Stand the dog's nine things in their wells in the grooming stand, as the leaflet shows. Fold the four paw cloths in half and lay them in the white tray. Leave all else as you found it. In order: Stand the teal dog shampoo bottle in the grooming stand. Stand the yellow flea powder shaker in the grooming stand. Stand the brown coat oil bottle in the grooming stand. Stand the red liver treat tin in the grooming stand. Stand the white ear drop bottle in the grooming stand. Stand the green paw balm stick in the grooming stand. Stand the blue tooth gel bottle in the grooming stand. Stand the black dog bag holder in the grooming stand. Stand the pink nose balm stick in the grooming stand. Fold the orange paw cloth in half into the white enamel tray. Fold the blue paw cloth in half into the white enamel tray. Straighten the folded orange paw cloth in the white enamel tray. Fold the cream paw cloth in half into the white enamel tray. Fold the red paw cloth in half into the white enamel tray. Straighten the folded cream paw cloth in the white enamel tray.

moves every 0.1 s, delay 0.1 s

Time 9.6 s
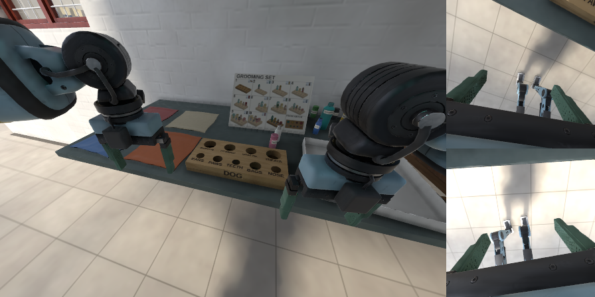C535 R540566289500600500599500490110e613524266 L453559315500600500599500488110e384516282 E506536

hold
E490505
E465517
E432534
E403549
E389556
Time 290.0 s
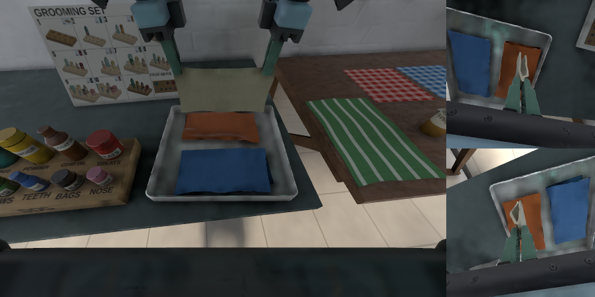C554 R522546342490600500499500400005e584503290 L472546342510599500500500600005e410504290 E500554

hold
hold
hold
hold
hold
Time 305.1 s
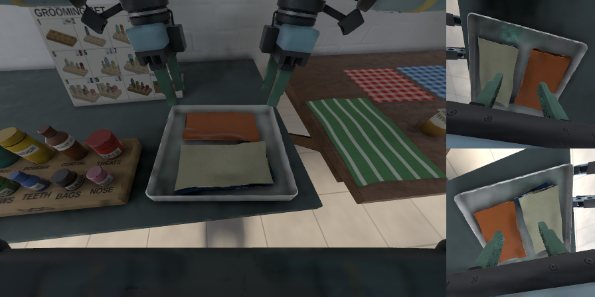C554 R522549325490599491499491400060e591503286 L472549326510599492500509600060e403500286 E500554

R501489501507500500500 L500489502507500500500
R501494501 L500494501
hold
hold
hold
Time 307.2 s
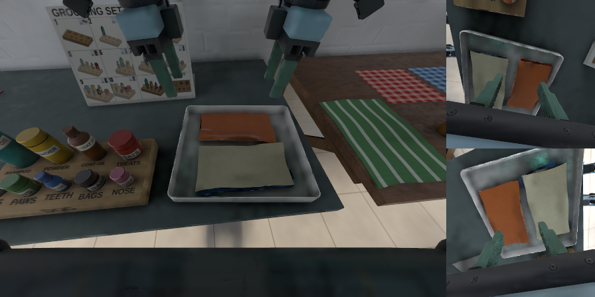C554 R522545326490600500500500400060e591501285 L472545326510600500500500600060e401498284 E500554

B501520501
B501522501
B501523501
B501524502
B501525502
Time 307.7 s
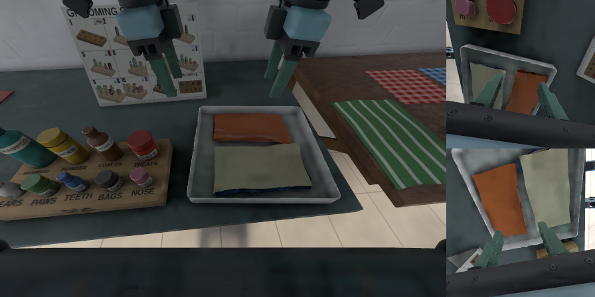C554 R522545326490600500500500400060e591501285 L472545326510600500500500600060e401498284 E500554

B501526501
B502527501
B502528502
B502529502
B501530502
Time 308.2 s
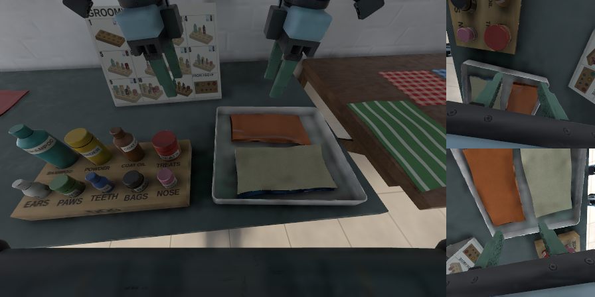C554 R522545326490600500500500400060e591501285 L472545326510600500500500600060e400498284 E500554

B501531502
B502532502
B502533502
B502534502
B502535502
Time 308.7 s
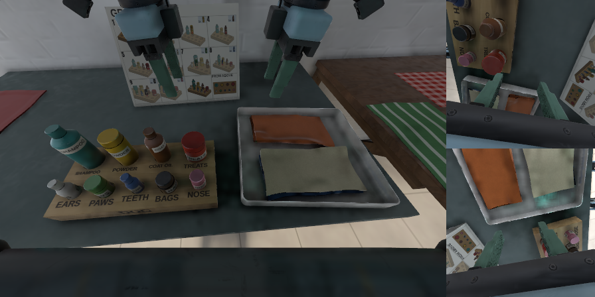C554 R522545326490600500500500400060e590501285 L472545326510600500500500600060e400498284 E500554

B502535502
B502536502
B502537502
B502537502
B502538502
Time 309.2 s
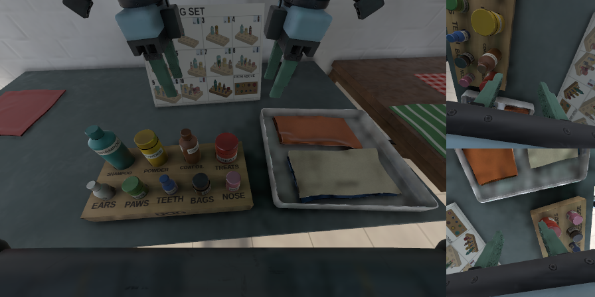C554 R522545326490600500500500400060e590501285 L472545326510600500500500600060e400498284 E500554

B502538502
B502539502
B502539502
B502539503
B502540503
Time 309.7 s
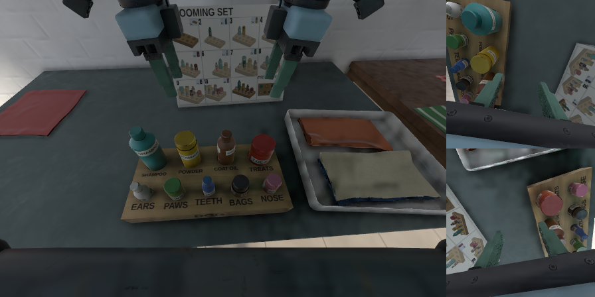C554 R522545326490600500500500400060e590501285 L472545326510600500500500600060e400498284 E500554

B502540502
B502540502
B502541502
B502541502
B502541503
